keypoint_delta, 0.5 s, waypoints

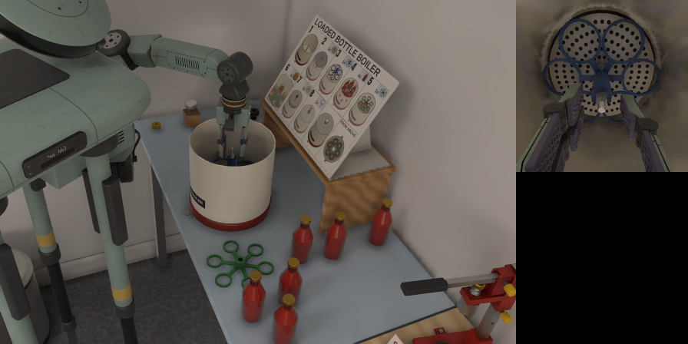R -18 869 1175, 0 100 1, 99 0 -11, 40. Base. Camera 1810, 4 63 78, 100 -6 0

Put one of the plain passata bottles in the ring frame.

R530431466485500501515500498 B500500500
